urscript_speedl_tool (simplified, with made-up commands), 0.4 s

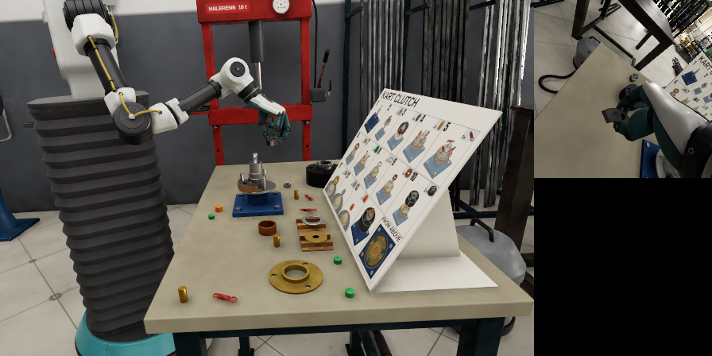R 11 215 997, 0 100 0, 100 0 -8, 18, tips 15 29 124, 24 62 125, 7 62 125, -10 41 57, -22 41 51. Base. Camera 1185, -2 32 95, 100 5 0

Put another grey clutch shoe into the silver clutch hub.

speedl(in_tool([-0.223, 0.028, -0.136, 0.01, -0.01, 0.77]), a=5)
rq_move(245)
set_thumb([0.000, 0.000, 0.000])
set_index([0.000, 0.000, 0.000])
set_middle([0.000, 0.000, 0.000])
set_ring([-0.002, 0.003, -0.003])
set_little([0.000, 0.000, 0.000])
set_base([0.000, 0.000, 0.000])
